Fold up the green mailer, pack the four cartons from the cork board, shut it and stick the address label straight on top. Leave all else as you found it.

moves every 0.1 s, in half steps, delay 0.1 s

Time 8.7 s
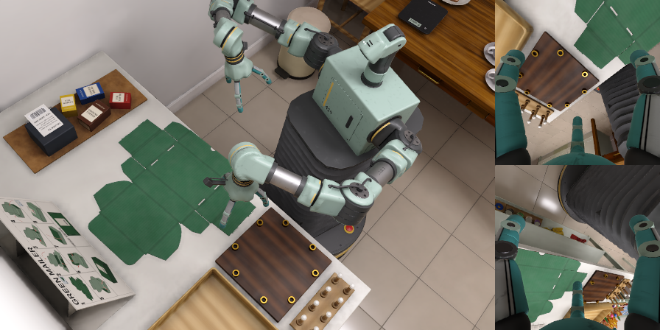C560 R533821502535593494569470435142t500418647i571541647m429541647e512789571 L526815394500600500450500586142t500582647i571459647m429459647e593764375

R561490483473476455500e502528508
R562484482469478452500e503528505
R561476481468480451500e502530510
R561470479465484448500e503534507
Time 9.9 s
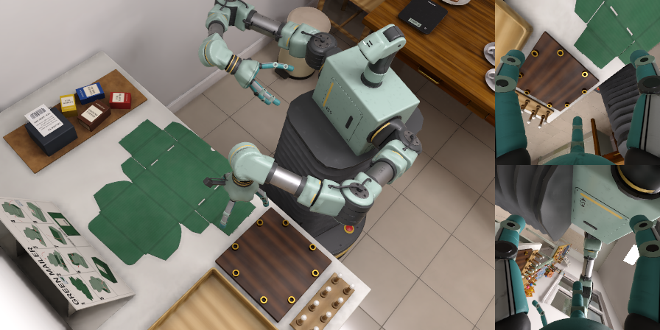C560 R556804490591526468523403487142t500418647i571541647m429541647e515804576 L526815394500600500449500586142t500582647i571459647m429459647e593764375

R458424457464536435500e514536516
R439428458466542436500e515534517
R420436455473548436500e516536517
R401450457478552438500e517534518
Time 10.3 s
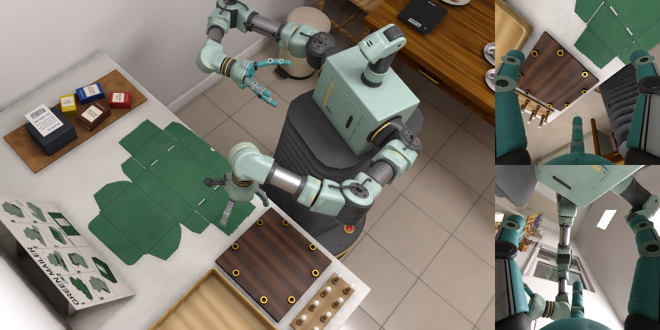C560 R551791483586486451488401507142t500418647i571541647m429541647e517809579 L526815394500600500450500586142t500582647i571459647m429459647e593764375

R387466460485556439500e517530518
R372484462491560438500e518526520
R361506467500562438500
R354528470507562439500
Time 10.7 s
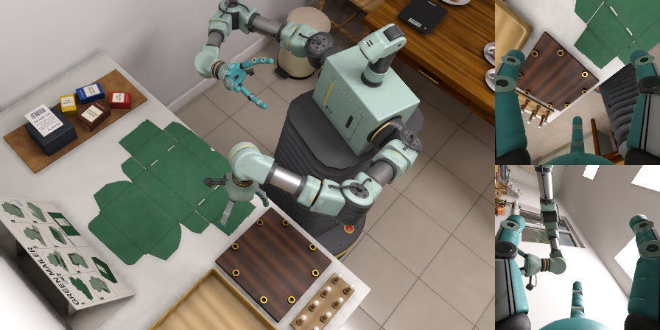C560 R534783476560456433461411524142t500418647i571541647m429541647e520813583 L526815394500600500450500586142t500582647i571459647m429459647e593764374

R351552478514562441500
R352576484521560440500
R358602493530558440500
R367624502536554439500
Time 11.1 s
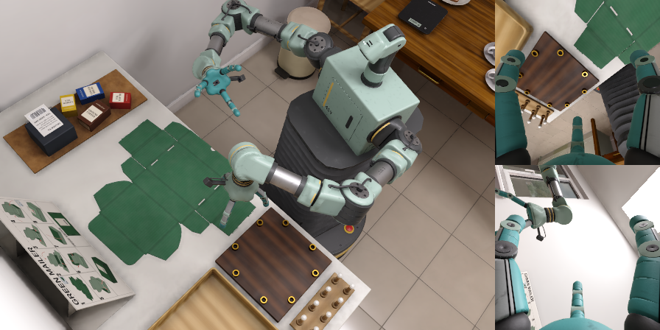C560 R509789472519447417445425536142t500418647i571541647m429541647e523817586 L526815394500600500449500586142t500582647i571459647m429459647e593764375

R382644510540548440500
R398662518545542440500e521510521
R420676526548536441500e520510519
R442684527553528447500e518512516
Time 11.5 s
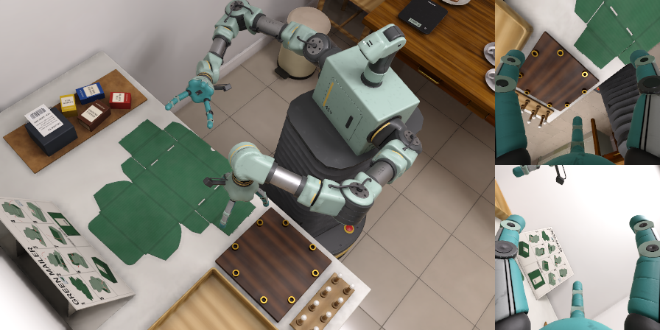C560 R488811472480465408432437539142t500418647i571541647m429541647e527820590 L526815394500600500450500586142t500582647i571459647m429459647e593764375

R470676501560518468500e505522496
R493642455567500507500e481534463
R512600406572482546500
R522562375572464575500e440536404
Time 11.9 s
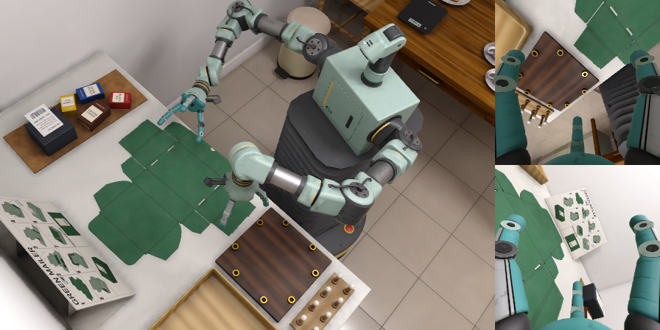C560 R480839473465499406425441529142t500418647i571541647m429541647e529823590 L526814395500600500450500586142t500582647i571459647m429459647e593764375

R529538363569454592500e431522389
R537522364565444598500e430506380
R544514370560438602500e433496379
R548506379558432601500e438488374
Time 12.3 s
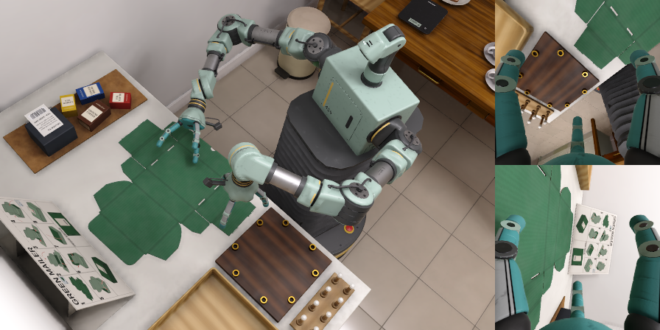C560 R484849453480522405456411488142t500418647i571541647m429541647e520828575 L525815394500600500449500586142t500582647i571459647m429459647e593764375

R548500390553430601500e444480374
R546496408551428596500e451472379
R538496434549432583500
R531498468549438568500
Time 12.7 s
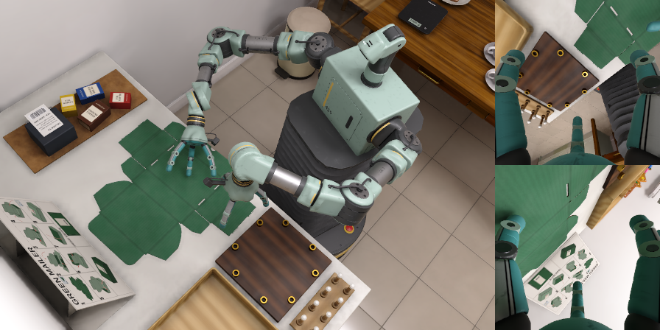C560 R491851436497544410517412456142t500418647i571541647m429541647e511825557 L526815394500600500450500586142t500582647i571459647m429459647e593764375

R522500499548444553500
R515498522548448542500
R511494534547450536500
R509490540545452530500
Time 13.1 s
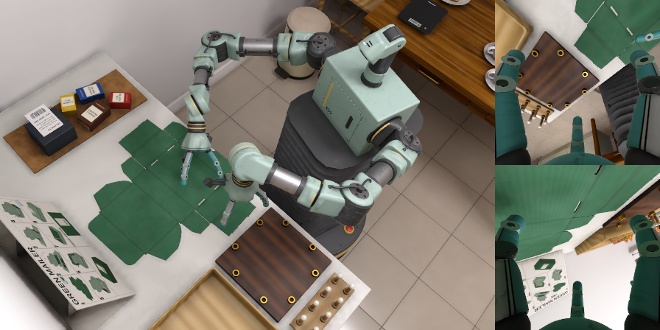C560 R495852433505566425558437449142t500418647i571541647m429541647e506817546 L526815394500600500450500586142t500582647i571459647m429459647e593764375

R510486541543454526500
R509484544541458523500
R507484545540464521500
R506484546539468517500
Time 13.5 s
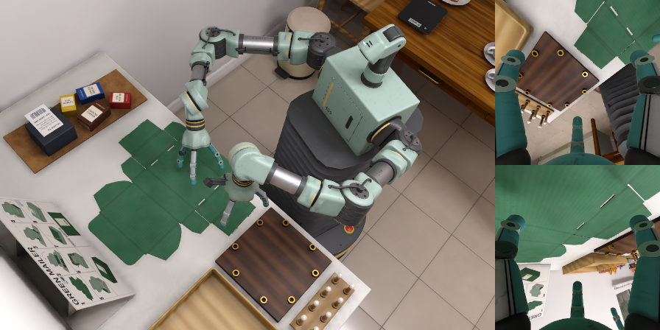C560 R496851440510582444579459454142t500418647i571541647m429541647e504808542 L526815394500600500450500586142t500582647i571459647m429459647e593764375

R502482547539470517500
R501478546538472516500e497460469
R500476544535474515500e498460468
R497474541533476514500e499464474
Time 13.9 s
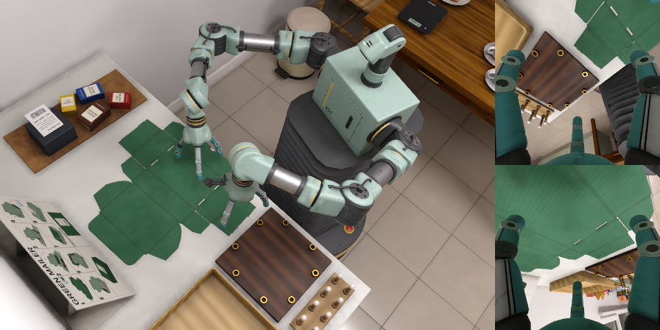C560 R496849448510593464589476462142t500418647i571541647m429541647e503800538 L526815394500600500450500586142t500582647i571459647m429459647e593764375

R494474540530478513500
R493472538527480512500
R494472534525482511500
R495474531522484510500
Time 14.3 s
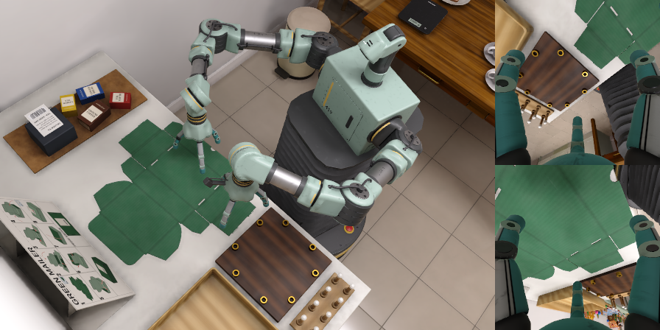C560 R495846454506598481595488470142t500418647i571541647m429541647e503794535 L526814394500600500450500586142t500582647i571459647m429459647e593764374

R495474527519484509500
R494476525519486507500
R497480521516488506500
R495480518513492505500
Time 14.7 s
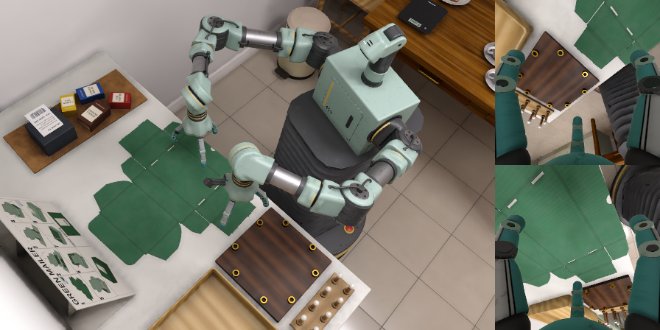C560 R494842459503600493597495478142t500418647i571541647m429541647e504788533 L526815394500600500450500586142t500582647i571459647m429459647e593764374

R498484514509494505500e501494488
R498488510506494504500
R501492506
R502494504503498501500
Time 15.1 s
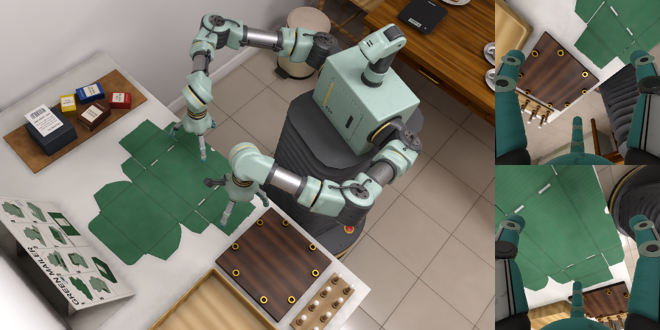C560 R493840462501600499598499482142t500418647i571541647m429541647e504786532 L526815394500600500450500586142t500582647i571459647m429459647e593764374

hold
hold
hold
hold
hold
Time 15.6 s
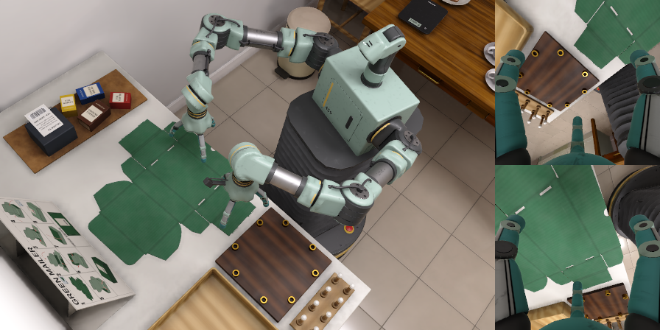C560 R493839462500600500598500483142t500418647i571541647m429541647e504786532 L526815394500600500450500586142t500582647i571459647m429459647e593764375

R503496501
R504494500
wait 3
L492502497510488502500t500496500i496502500m504502500
L482506495519474502500t500488500i489506500m511506500
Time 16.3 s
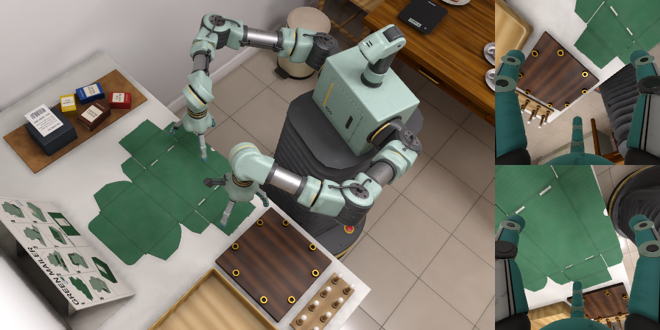C560 R493839462500600500598500483142t500418647i571541647m429541647e504785532 L526815394500600500450500586142t500582647i571459647m429459647e593764375

L472510493528464503500t500488500i490506500m510506500
L470512492532460503500t500490500i491506500m509506500
L470514492533460505500t500494500i491506500m509506500
L470512492533458505500t500495500i490505500m510505500
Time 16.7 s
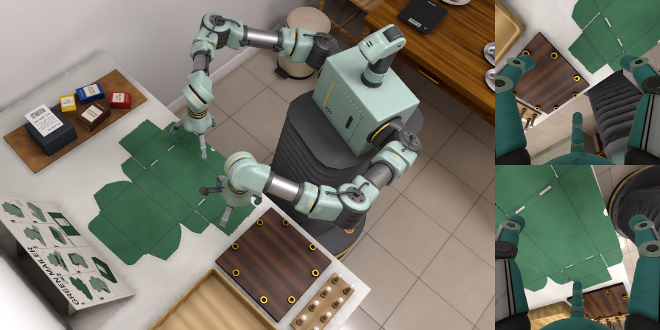C560 R493839462500600500598500483142t500418647i571541647m429541647e504785532 L522816394498599512437490577121t500569647i560466647m440466647e592768374

L470512492531458505500t500495500i490505500m510505500
L470512492533458505500t500494500i490505500m510505500
L470514492533458505500t500492500i490506500m510506500
L470514492533458505500t500492500i490506500m510506500
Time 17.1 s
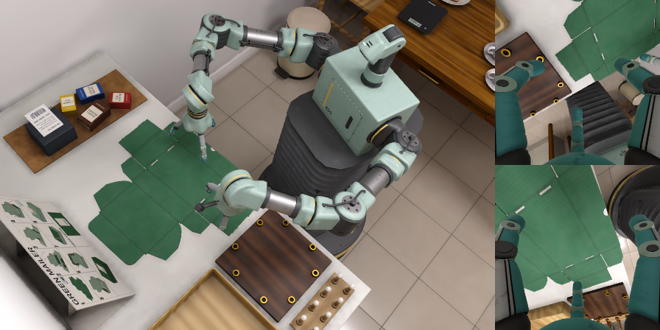C560 R493839462500600500598500483142t500418647i571541647m429541647e504785532 L516818393491596527422476558099t500562647i548472647m452472647e591775371

L470514492533458505500t500491500i490506500m510506500
L470514492531458505500t500492500i490506500m510506500
L471514494533458505500t500492500i489506500m511506500
L471514494533458505500t500489500i489506500m511506500
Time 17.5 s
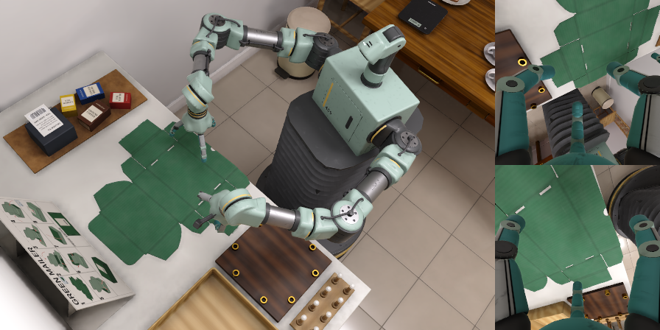C560 R493839462500600500598500483142t500418647i571541647m429541647e504785532 L511821392481589541412466534073t500551647i536479647m464479647e591783369

L472514493533458505500t500488500i489507500m511507500
L472514496533458505500t500488500i489507500m511507500
L472514496531458505500t500487500i489507500m511507500
L472514496533458505500t500487499i489506499m511506499
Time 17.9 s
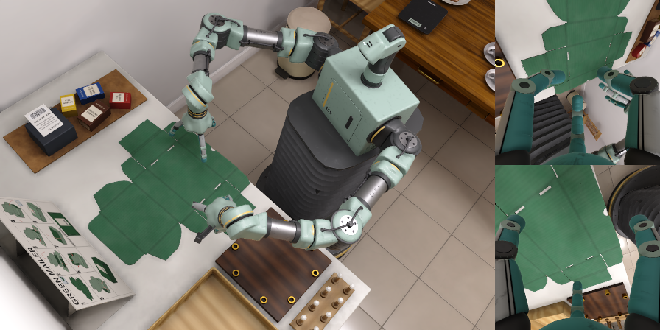C560 R493839462500600500598500483142t500418647i571541647m429541647e504785532 L506823391469581550408461507044t500537647i523487647m477487647e593791366

L472514496533458505500t500487499i494503499m506503499
L472514496533460505500t500487500i496502500m504502500
L472514496533458505500t500494500i499501499m501501499
L474514496530460504500t500494497i488507494m512507494
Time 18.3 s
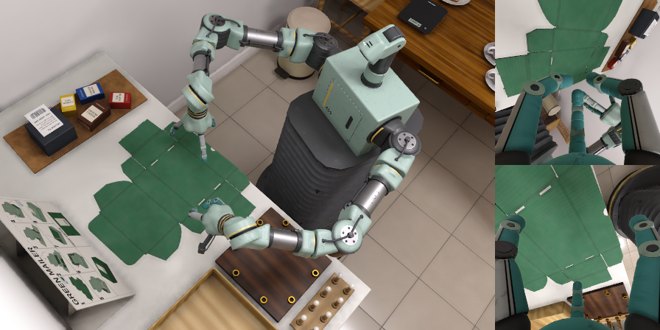C560 R493839462500600500598500483142t500418647i571541647m429541647e504785532 L500825390456571555411460480018t500520647i513492647m487492647e596799364

L482510499523470503500t500497500i499500500m501500500
L489504501t500493497i493504496m507504496
Lt500485493i485509489m515509489
Lt500500501i504498502m496498502
